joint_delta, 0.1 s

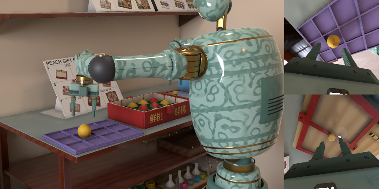R joints 111 41 -109 67 -108 96 -139, 626 -332 98, 0 0 -100, -71 -70 0, 46. L joints 108 79 -98 111 120 -108 22, 451 435 106, 1 8 -100, -70 -72 -7, 68. Torso joints 226. Base. Camera -762 1310 523, 69 -69 -22, -70 -71 0

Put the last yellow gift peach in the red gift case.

L473502494502465539485500 B500500500
